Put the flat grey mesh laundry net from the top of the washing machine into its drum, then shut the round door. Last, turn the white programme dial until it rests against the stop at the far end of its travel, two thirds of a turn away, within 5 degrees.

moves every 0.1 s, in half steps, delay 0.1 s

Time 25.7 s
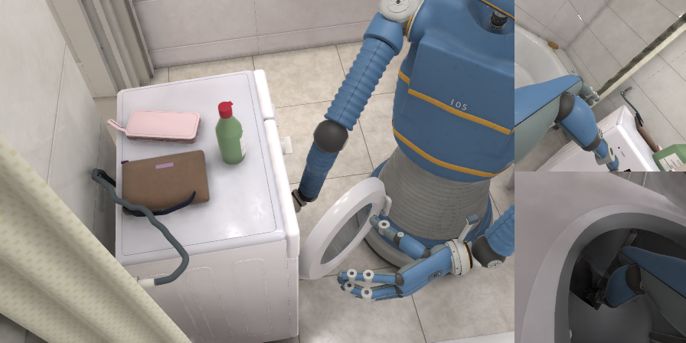C556 R452958494403518516488522403000t527562699i531587701m511572601r481570590e538829504 L547812395417516553553498585154t526517696i537333699m507332700r478331694e670716416

R500500500t503533488i505468488m500501498r500500499
Rt502526491i504475491m500501497r500501497
Rt502522493i504479493m500501498r500500498
Rm500500501r499500500
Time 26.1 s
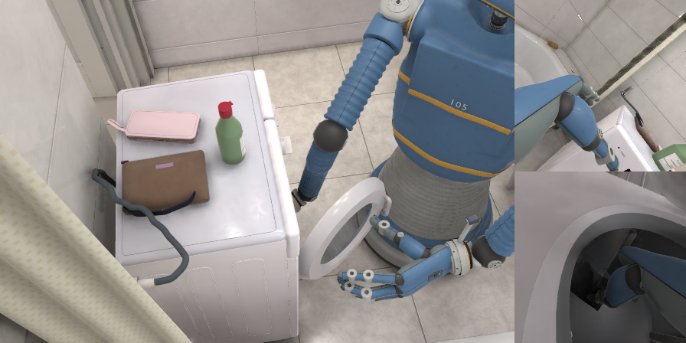C556 R452958494403519516489522403000t527561700i531586701m511573599r481570588e538829504 L547812395417516553553498584154t526517696i537333699m507332700r478331694e670717416

Rr500499501
Rr500500502
Rt501521493i502481494m500499502r500499502
Rt501508496i500494497m500498507r500498506
Rt500491498i497515501m500497512r501496512
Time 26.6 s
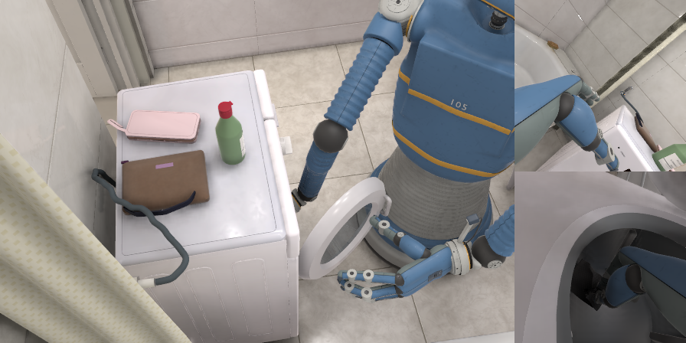C556 R452958494403519516489522403000t526560700i531585701m511571603r481568591e538829504 L547812395417516553553498585154t526517696i537333699m507332700r478331694e670717416

Rt500483498i497520499m500496514r500500511
Rt500482499i498519498m500499512r500499509
Rt500489500i499512498m500500504r500498506
Rt500497500i499505500m500501502
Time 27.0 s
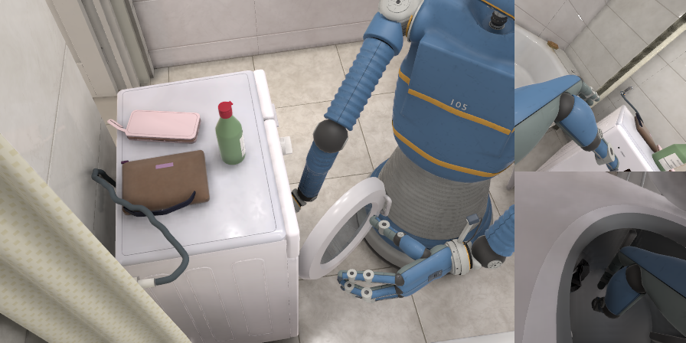C556 R452958494403519516489522403018t526543698i528605699m511569618r481565605e538829504 L547812395417516553553498585154t526517696i537333699m507332700r478331694e670717416

Rm499501502r500499502
hold
hold
R509496501503498499500i500499500 L507504508501498498500t500498501i500502501m500502500r500503500
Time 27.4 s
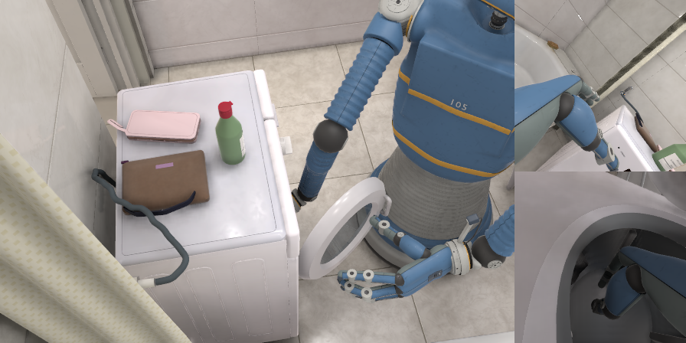C556 R452958494403519516489522403020t526542698i528608700m510569619r481564607e538829504 L547812395417516553553498585154t526517696i537333699m507332700r478331694e670717416

R521492503506496497500m500501500 L512512516505496496500t500496501i500504501m500505500r500505500
R541484505513492494500 L521524531511494490500m500505500r500505500
R559480509519488490500 L529536545515490486500t500491501i500506500m500505500r500505500
R577474510526484487500 L538546562521486480500i500506500m500505500r500505500
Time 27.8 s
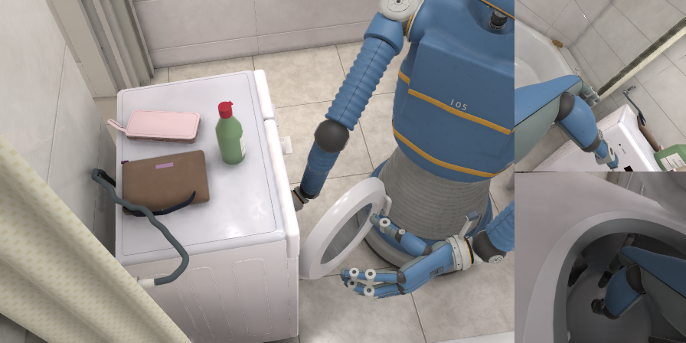C556 R458956494403522512494529404020t526543698i528608700m510570619r481564607e539824500 L550816400416518551550491586147t527511698i537339700m507338699r478337694e670714417

R590468513531480486500 L544556572526484476500i500505500m500505500r500505500e486470531
R596464514534480485500e529420445 L547560578527484474500t499496500i500505500m500505500r500505500e482470536
R598464518535480483500 L547562578528486472500t500496500i500505500m500505500r500505500e478472538
R596466526533482482500i500499500 L548564581528486472500t500496500i500505500m500505500r500505500e478476538
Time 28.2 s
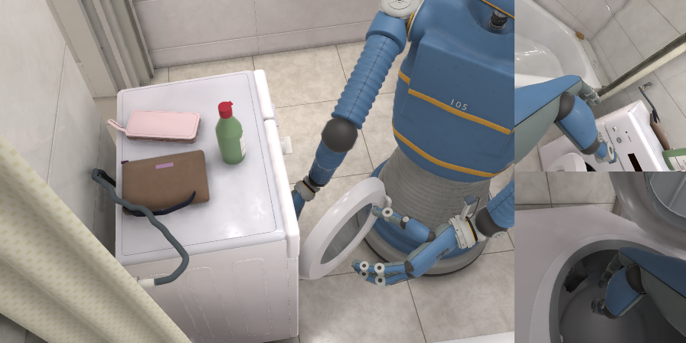C556 R474951496405530504511546412020t526543698i528607700m510570619r481564607e544810491 L558826412413523544537470588132t526503698i537347700m507344699r478344694e667708424

R594468537531484479500 L546562580530486473500t500496500i500505500m500505500r500505500e476478537
R593472552528488475500 L548562581530484473500t500496500i500505500m500505500r500505500
R591474567527492469500m499500500 L546562580528484472500t500496500i500505500m500505500r500505500
R588476579526496467500 L546562580528484472500t500496500i500505500m500505500r500505500
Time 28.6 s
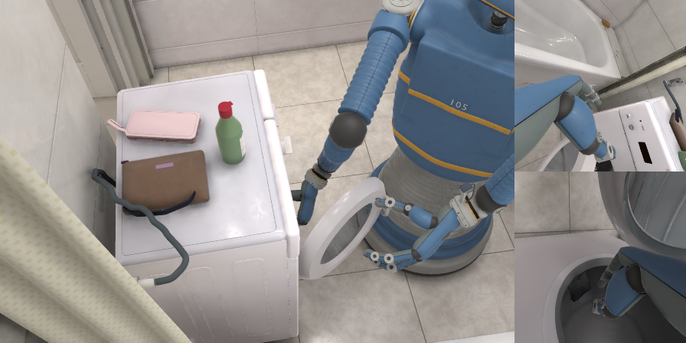C556 R491946504410543501527558423020t526543698i528607700m510570619r481564607e548796485 L566837425413530539521450584120t527498698i537353700m507351699r478351693e662704431

R586476587525498466500i501500500e477426500 L546562580528486472500t500496500i500505500m500505500r500505500e471490534
R579474590525500466500e464428509 L547562578528484472500t500496500i500505500m500505500r500505500e471492534
R571470592522502466500 L547562578528486472500t500496500i500505500m500505500r500505500e469496533
R554460594521506468500 L547564578528484472500t500496500i500505500m500505500r500505500e471498530
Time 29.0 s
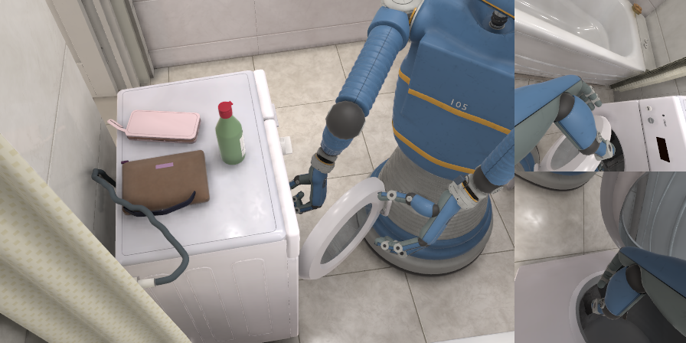C556 R504943517419558506539561432020t526543698i529607700m510570619r481564607e544787485 L573847437414536536505436577111t527494698i537359700m507356699r478356693e658702437

R538448598520510470500 L545562577528484472500t500496500i500505500m500505500r500505500e470502527
R522438601518512473500 L545562577528484472500t500496500i500505500m500505500r500505500e473506523
R512430602517514475500 L548562577528484472500t500496500i500505500m500505500r500505500e472508521
R505426602516516477500 L548562577530484473500t500496500i500505500m500505500r500505500e472512516
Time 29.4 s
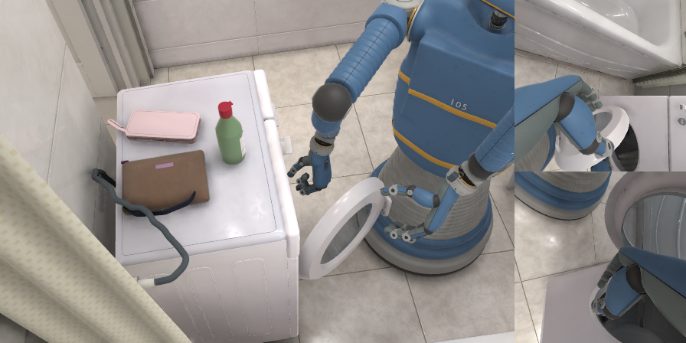C556 R512933537432571517548561437020t526543698i529607700m510570619r481564607e531769493 L582860452417545533483423562098t527488698i537366700m507364699r478364693e651703443

R501424605517518480500 L545562575528484472500t500496500i500505500m500505500r500505500e471518511
R501426605517518480500m499500500 L538562571526486476500t500496500i500505500m500505500r500505500e468524507
R500428607517518480500 L528562563521490480500t500496500i500505500m500505500r500505500e463532504
R499434608511518481500 L515562553516494484500t500496500i500505500m500505500r500505500e458542501
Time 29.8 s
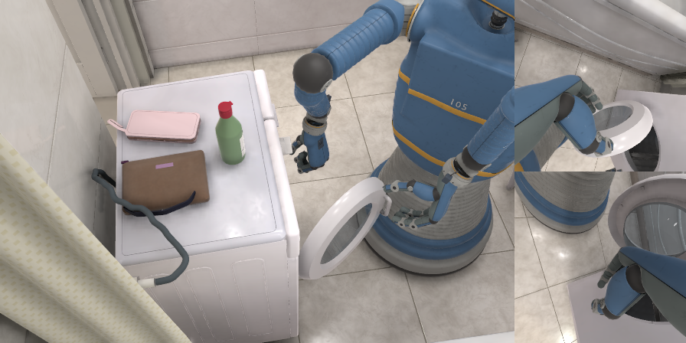C556 R513920556444577529550560437020t526543698i530607700m509570619r481564607e519752507 L589872464421552533466418547087t527484698i537373700m507370700r478370693e645707445

R497442612505518484500m499500500 L503562543509496489500t500496500i500505500m500505500r500505500e453550501
R495456620495520488500i501500500 L489562535504498493500t500496500i500505500m500505500r500505500
R492470625488522493500e409476660 L483562529t500496500i500505500m500505500r500505500e460566486
R492484632480524498500e418512644 L480562526t500495500i500505500m500505500r500505500e469574470
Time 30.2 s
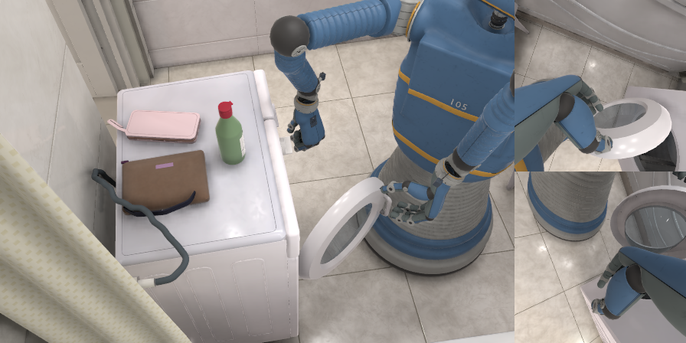C556 R513911576455583533548554431020t526543698i531607700m508570619r481564607e503741532 L588883471423554534461418542076t527479698i536379700m507376700r478376693e636718444

R492490632477522500500i501500500e434544614 L480560523t500495500i500505500m500505500r500505500e478576459
R491494622477522500500m499500500e444552604 L482556522t500495500i501505500m500505500r500505500e482572464
R492494609480518502500i501501500 L484548519t500495500i501505500m500505500r500505500e486564469
R493498584487514502500i499500500 L489536515t500495500i500505500m500505500r500505500e491548476
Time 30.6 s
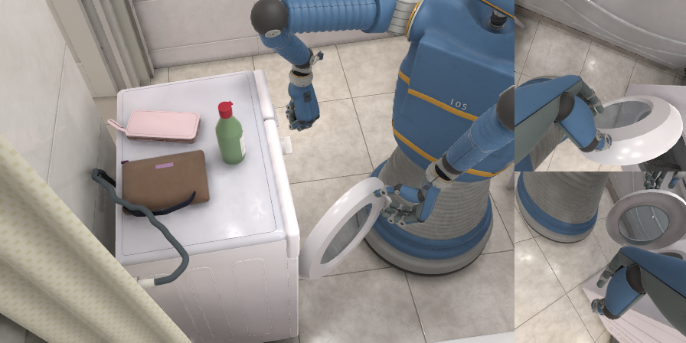C556 R511910594459588525540542419020t526543698i532606700m508570619r481564607e494745550 L585892475423554534461418543064t527474698i537385700m508382699r479382694e634728438

R496500558494510503500 L495524509t500495500i500505500m500505500r499505500e497532482
R498500531i499500500 Lt500495500i500505500m500505500r499505500e499516490
Rm499500500 L499504502t500495500i500505500m499505500r500505500
Ri501500500 Lt499495500i500505500m499505500r500505500
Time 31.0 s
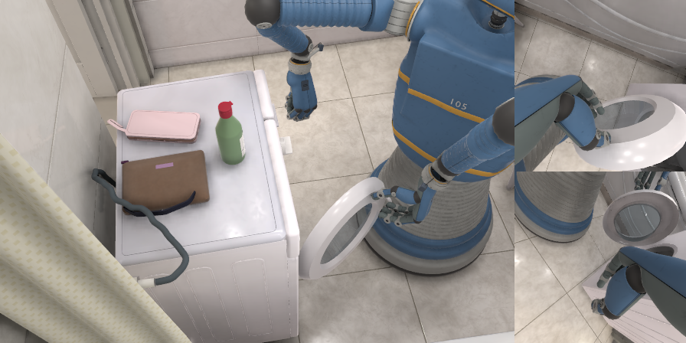C556 R511910603460589523535538414020t526543698i531607700m507570619r481564607e489749564 L583896476423554534461418543050t527467698i537392700m507390699r478389693e633735434

R501500503502500501500 Lt499494500i500505500m500505500r500505500
R502500501m499500500 Lt500494500i500505500m500505500r500505500
Lt500494500i500505500m500505500r500505500
Ri500501500m499500500 Lt500494500i500505500m500505500r500505500
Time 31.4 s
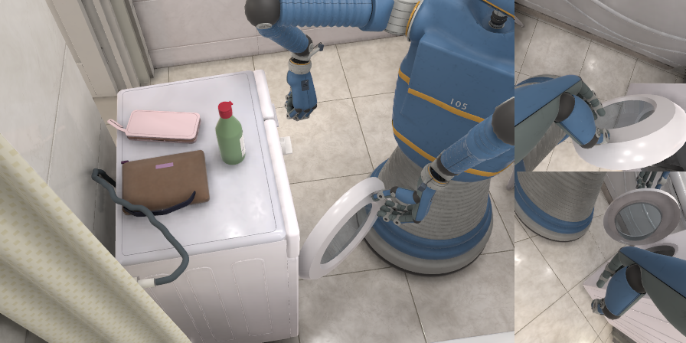C556 R511910604460588523535538415020t526543698i533606700m506570619r481564607e489749564 L583896476423554534461418543037t527460698i537399700m507396700r478396693e632735435

Rm499500500 Lt500494500i500505500m500505500r500505500
Ri501501500 L504500500t500494500i500505500m500505500r500505500
Rm498500500 Lt500494500i500505500m500505500r500505500
L504502500t500494500i500505500m500505500r500505500
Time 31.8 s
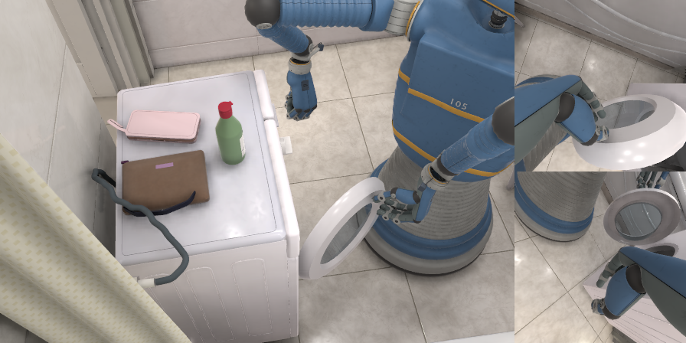C556 R511910604460588523535538415020t526543698i534607700m505570619r481564607e489749564 L583896476423554534461418543023t527452698i537405700m507402700r478402694e633735435

Lt500494500i500505500m500505500r500505500
Ri500500499m499500500 Lt500494500i500506500m500505500r500505500
Rm498500500 L503500499t500494500i500506500m500505500r500505500
Ri501501500 Lt500494500i500506500m500505500r500505500
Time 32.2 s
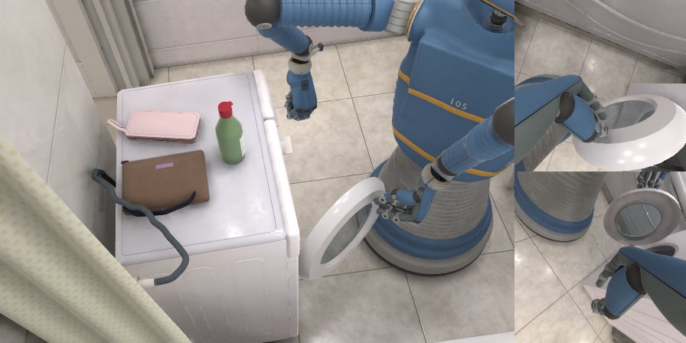C556 R511910604460588523535538415020t526543698i535606699m504570619r481564607e489749563 L583896476423554534461418543009t527445698i537412700m507409700r478409694e633735434

Lt500494500m500505500r500505500
L502500501t499494500m500505500r500505500
L498500503t499494500m500504500
Ri499500500 L495500509t500495498i500503499m500502499
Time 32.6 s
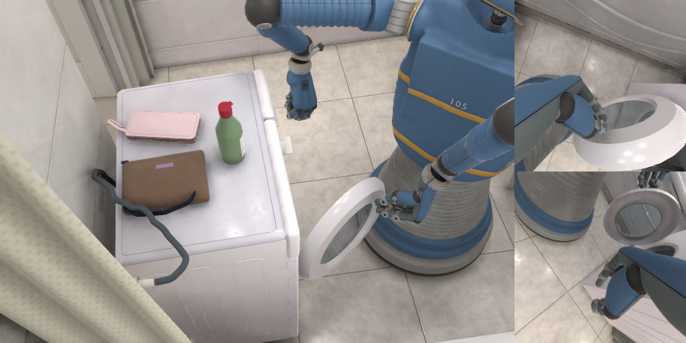C556 R511910604460588523535538415020t526543698i537607700m503570619r481564607e489749564 L583896476423554534461418543000t526437699i537415700m507415700r478415694e633735434

L484500519t502485495i499509497m500504498
L474500529502498501500t502477492i499514495m501507497e492510507
L461500542503494502500t502482494i499511496m501505498e494526494
L452502555508488502500t501492497i500506497m500501500e497546477
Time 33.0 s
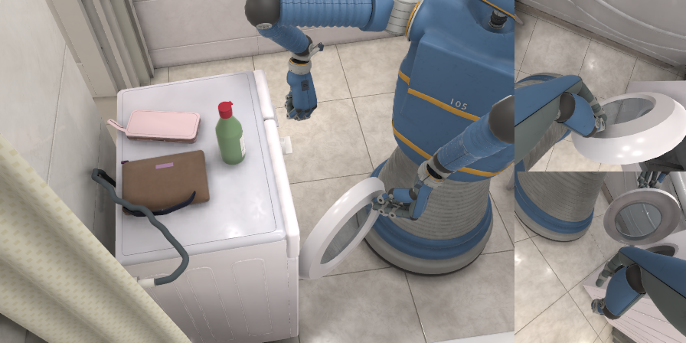C556 R511910604460588523535538415020t526543698i537607700m503570619r481564607e489749563 L579896481423554533461418541000t526433697i537416700m508419698r478415694e631737436

L441502570513482505500t500500499i500502499m500498501e495566469
L432502581518474508500t500502500i501501499e487578479
L426502584522470510500e485590482
L421502584523468511500e490608478
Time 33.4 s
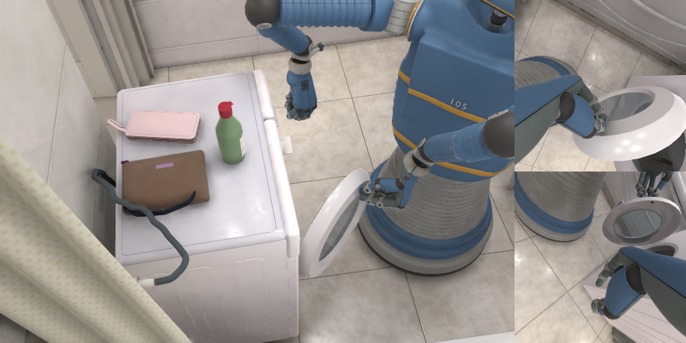C556 R511910604460588523535538415020t526543698i537607700m503570619r481564607e489749563 L569896492418550527458414530000t526435697i538415700m508418699r478415694e629745433

L415502578523468511500e489606480
L411502573524468514500e489614487
Re500502500 L406502566524468514500i499502500e495626488
L405504560523470516500e495624497
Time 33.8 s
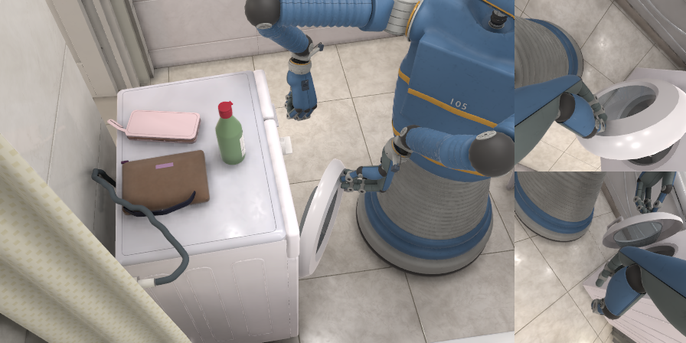C556 R511910604460588523535538415020t526543698i537607700m503570619r481564607e489749563 L551896506410540514460409507000t526435697i538415700m508417699r478415694e625768432

L403502552523470516500e494616506
L404502546520474517500e500618507
L410502535519476516500t501499499e503612511
L420504525517480515500
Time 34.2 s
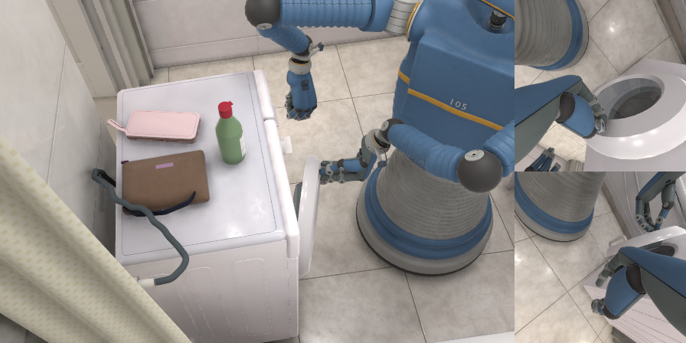C556 R511910604460588523535538415020t526543698i537607700m503570619r481564607e489749563 L533896514405532501468406489000t526436697i537416700m508417699r478415694e624788434

L431502520515482514500
L438500515514484513500t501498500
L446500513510488511500e501554519
L453500510508490509500i500502499e509564512
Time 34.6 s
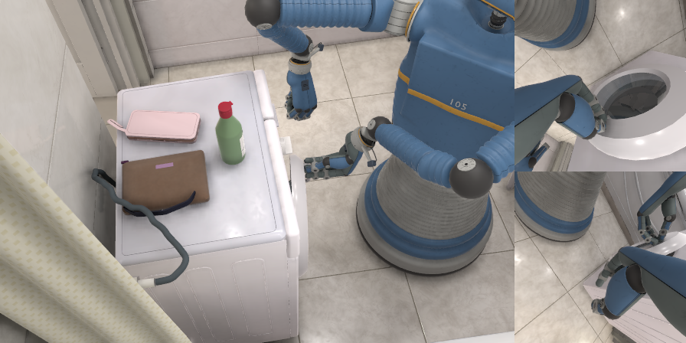C556 R511910604460588523535538415020t526543698i537607700m503570619r481564607e489749563 L521896517404526493476405479000t526436697i537416700m508417699r478415694e624799438

L459500506507494508500e510558511
L466502503505494507500t501497500e505540512
L468500500503496506500e500524512
L469500501504496505500
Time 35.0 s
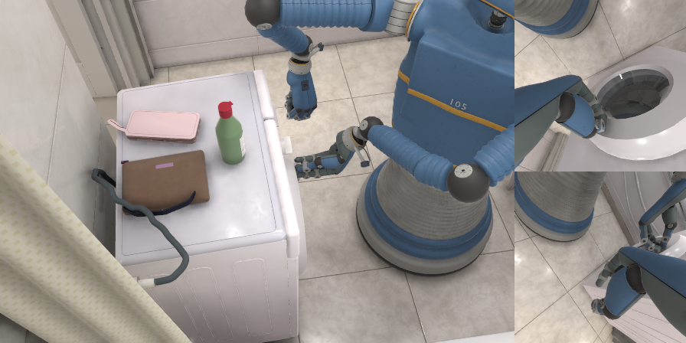C556 R511910604460588523535538415020t526543698i537607700m503570619r481564607e489749563 L514896517403523489480405474000t526434697i537415700m508417699r478415694e624807440

L468500500502496504500t501492497i499507498m500502499r500501499
L463502497502498504500t502480492i499514495m500505498r501503499
L463502497t502480492m500505497
L467502497501500503500t502481492i499515494m500505498
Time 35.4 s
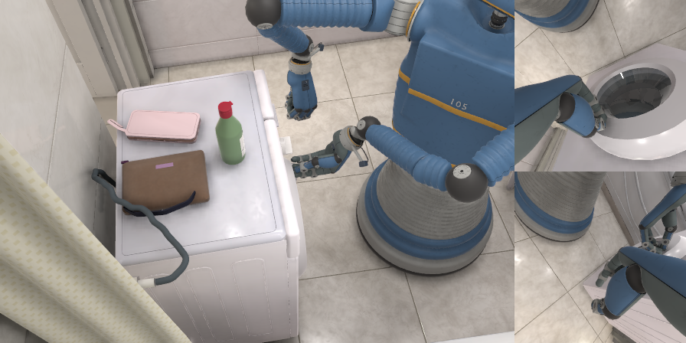C556 R511910604459588523535538415020t526543698i537607700m503570619r481564607e490749563 L511896518403521487483406472000t527431696i538415700m507419698r479418693e624809442

L474500497t502482492m500504498
Lt502482492i499515494
Lt502482492m501504498
Lt501482491i500514494
Lm500504498
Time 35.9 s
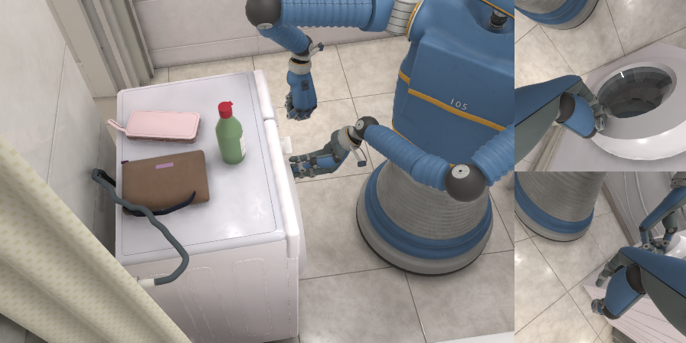C556 R511910604460588523535538415020t526543698i537607700m503570619r481564607e489749563 L511896518403521486484406471000t527430695i539415700m508420698r479418693e624810443

Lt501480491i499515494r500501499
L485498494t501487494i498510495m500500499r499497500
L493494496t500507501i499495500m500486502r499488501
L506484497t499527504i498480501m499477504r500481501
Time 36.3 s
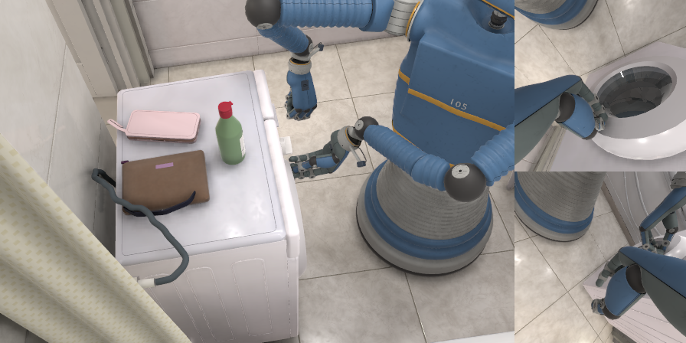C556 R511910604460588523535538415020t526543698i537607700m503570619r481564607e489749563 L510896518403521486484406472000t527429693i540414699m507419697r478417692e624810443

L525474501t499532505i499479501m500481503r500476501
L541460501501500503500t499534504i498482500m500483500
L549448499502500504500t499524502m501491499
R502500501 L545434494506500506500t500505501i499498500
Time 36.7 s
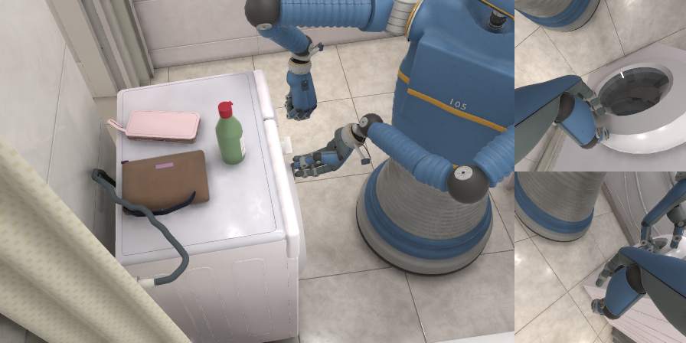C556 R511910604460588523535538415020t526543698i537607700m503570619r481564607e489749563 L516890518403521487484406471049t526465698i537391700m507392699r478391694e626807438

L534416485507500508500t500496500m500499500
L518402478509498512500t500492500i500501500
L509392473512498516500t500495500
L502386469512498519500
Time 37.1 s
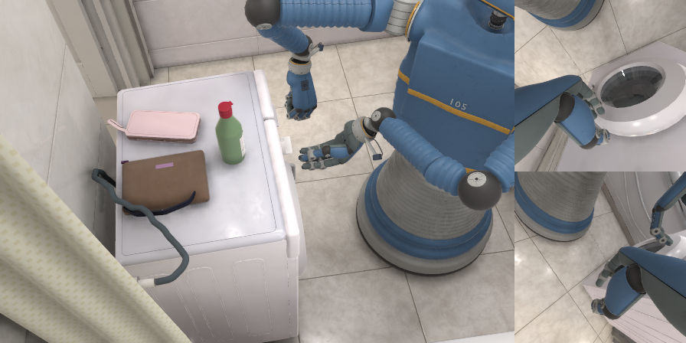C556 R511910604460588523535538415020t526543698i537607700m503570619r481564607e489749563 L520874515402516487489407465044t526460698i537391700m507391699r478390694e631801429

L500384468514498520500e537462448
L500382468514498520500e538464450
L502382469514498520500
L503392471513498517500
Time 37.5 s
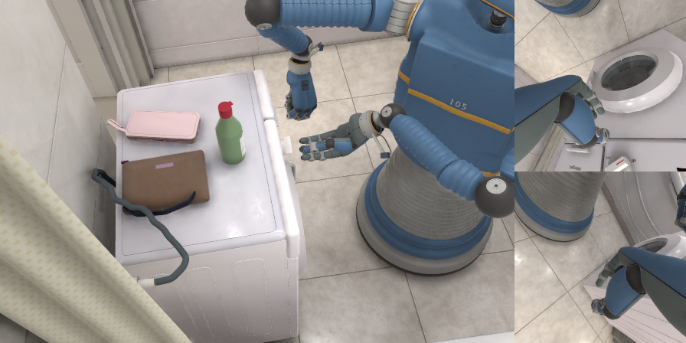C556 R511910604460588523535538415020t526543698i537607700m503570619r481564607e489749563 L520853509401508487498410456043t526460698i537391700m507391699r478390694e638795420

L502402473512498516500
L500424479508498514500
L501446487505500512500
L501470491
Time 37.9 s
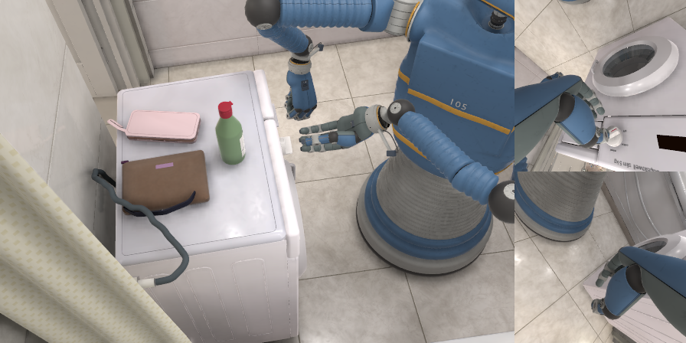C556 R511910604460588523535538415020t526543698i537607700m503570619r481564607e489749563 L520839505401502487505413451043t526460698i537391700m507391699r478390694e643791415

L502484497
hold
hold
hold
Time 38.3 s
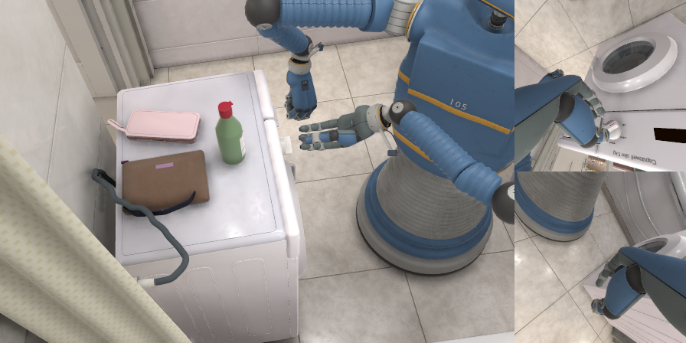C556 R511910604460588523535538415020t526543698i537607700m503570619r481564607e489749563 L520836505401500487506413450043t526460698i537391700m507391699r478390694e644791414

L497502501
L489502498
L476500498
L468500495
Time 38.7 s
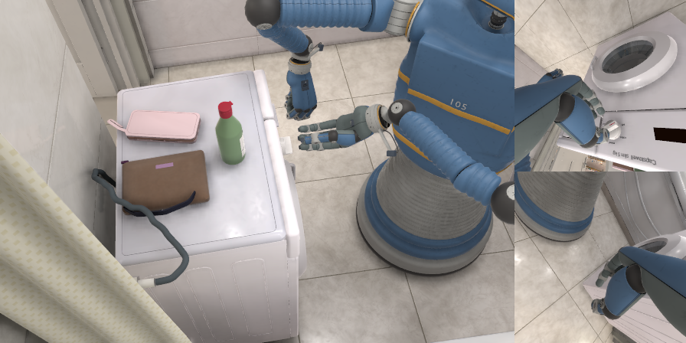C556 R511910604460588523535538415020t526543698i537607700m503570619r481564607e489749563 L518837505401500487507413451043t526460698i537391700m507391699r478390694e643791415

L461500496
L464502495
L468500495
L474500497
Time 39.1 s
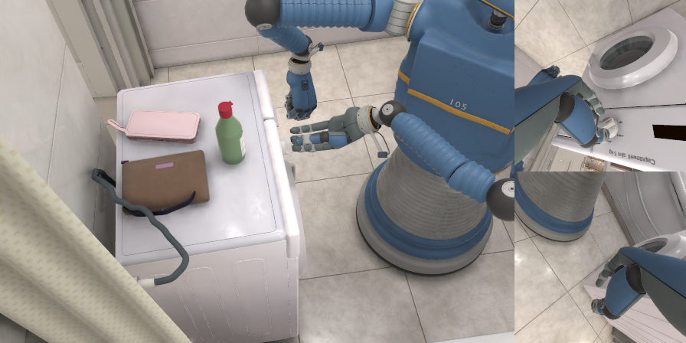C556 R511910604460588523535538415020t526543698i537607700m503570619r481564607e489749563 L511837504401500487507413451043t526460698i537391700m507391699r478390694e641791416

L479498497
L481500496
L488500497
L493500500
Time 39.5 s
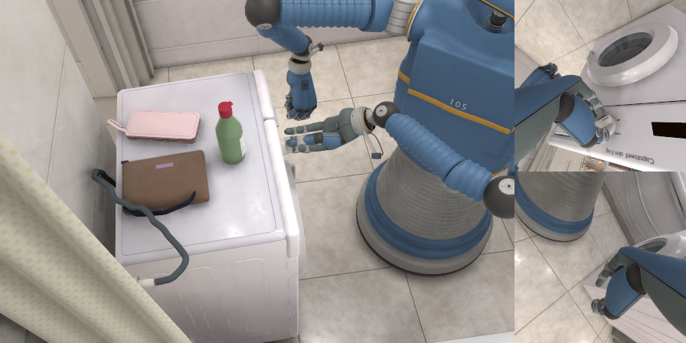C556 R511910604460588523535539415020t526543698i537607700m503570619r481564607e489749563 L507837503401500487507413451043t526460698i537391700m507391699r478390694e639790418

L498500499
hold
hold
Lt500496500i500505500m500504500r500504500
Lt500495500i500506500m500505500r500505500
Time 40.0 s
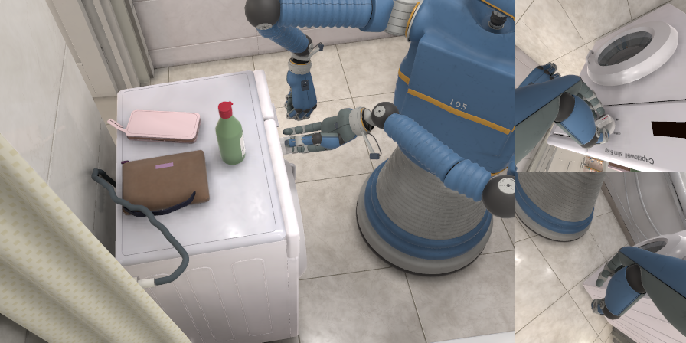C556 R511910604460588523535538415020t526543698i537607700m503570619r481564607e489749563 L506837503401500487506413451041t526459698i537392700m507392699r478391694e639790418

Lt500495500i500506500m500505500r500505500
Lt500495500i500506500m500505500r500505500
Lt500496500i500506500m500505500r500505500
Lt500496500i500502500m500501500r500505500
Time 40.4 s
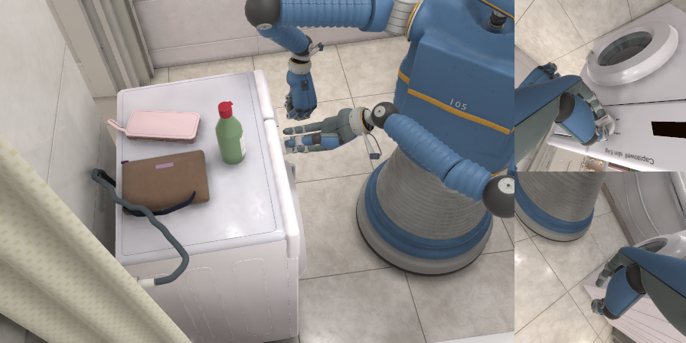C556 R511910604460588523535538415020t526543698i537607700m503570619r481564607e489749563 L506837503401500487506413451028t527452698i537400700m507398700r478398694e639790418

Lt500496500m500499500r500505500
Lt500495500i500500499r500505500
Lt500495499i500506499m500502500r500504500
hold
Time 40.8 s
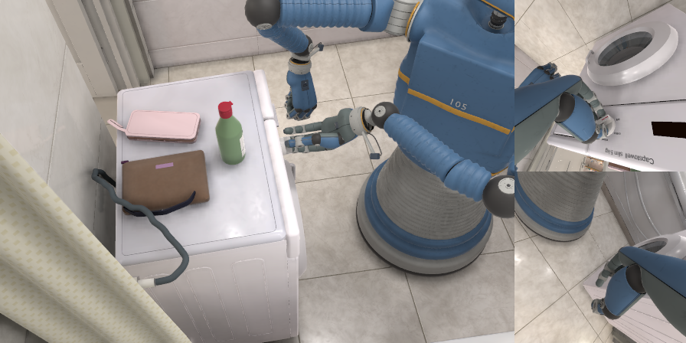C556 R511910604460588523535538415020t526543698i537607700m503570619r481564607e489749563 L506837503401500487507413451025t527449698i537399700m507398700r478404694e639790418

L500500500498498499500
L500500500485498498500
L498498499467500497500
L498498499444500493500
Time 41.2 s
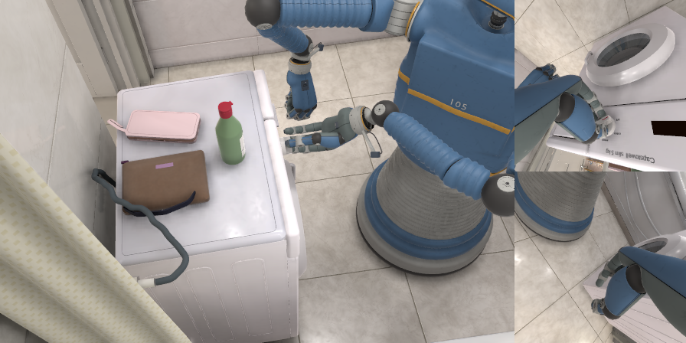C556 R511910604459588523535539415020t526543698i537607700m503570619r481564607e489749563 L507837503401500487506410458022t527449698i537402700m507400700r478405694e636786420

L497498501424500491500
L497498501408498488500
L497498501399498487500
L497496501410498487500e423428624
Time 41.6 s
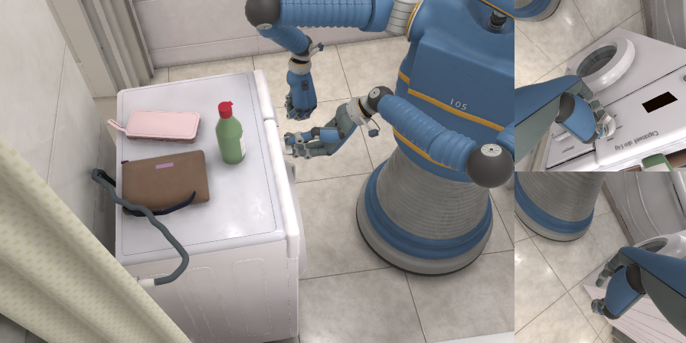C556 R511910604459588523535539415020t526543698i537607700m503570619r481564607e489749563 L507837503401499488500400507023t530449698i537401701m507400700r478405694e623767436

L498496499427496490500e444480597
L498494499441496491500t496496498i500506498m500501499e461536563
Re500502500 L497496501444498493500e474592536
L497496501446498494500t496495498i500508497e487638518
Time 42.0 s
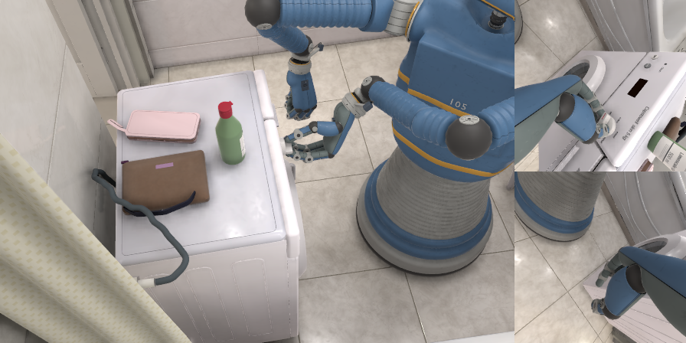C556 R511910604460588523535538415020t526543698i537607700m503570619r481564607e489749563 L506837503401501487493411546022t530448697i537399700m507401699r478405694e615769448

R503500499 L497496501445500496500e497666517
L497496501444498497500t496494499i500510498m500501500e506668522
L497498501444498497500e511662532
L497498501439498497500t496493498i500511497e520662542
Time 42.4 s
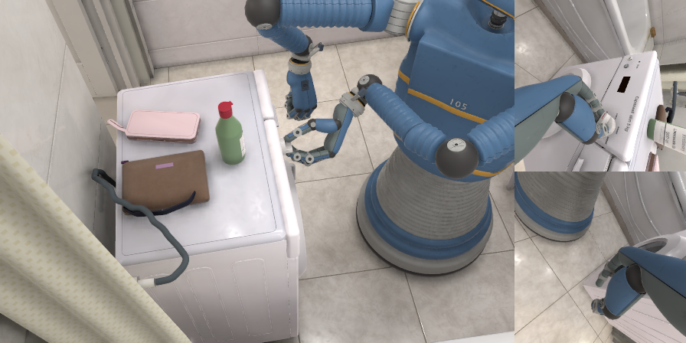C556 R511910604460588523535538415020t526543698i537607700m503570619r481564607e489749563 L507837503401502487489431572021t529447697i537399701m507402699r478405694e616797450

L497498501433500496500t497492498i500512497m500501500e524650546
L499498502426500496500t497491497e527634548
L499498502415500495500e525606545
L498498503403500492500t497489496i500513496m500501499e520576537
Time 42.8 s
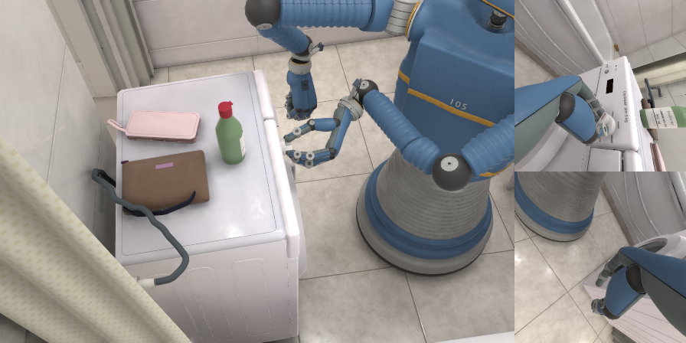C556 R511910604460588523535538415020t526543698i537607700m503570619r481564607e489749563 L507837503401502487487468594021t529447697i536400701m507402699r478405694e620820457

L498496503392500490500e517554522
L498498503388502490500t498487496e520542505
L498498503389502488500e529538487
L497498505389502488500t498485496i500514496m500501500e536536470
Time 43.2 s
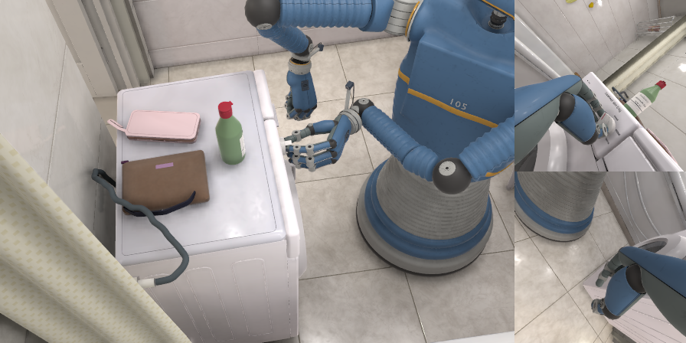C556 R511910604460588523535538415020t526543698i537607700m503570619r481564607e489749563 L507837502401501486487533593020t528448697i536400700m507403698r478405694e624828458

L497498505390504487500e542532455
L497500505390504487500t498483496i501515496e549526440
L498500503390504487500e551512428
L497500505388504486500t499482495i500516495m500501500e533472420
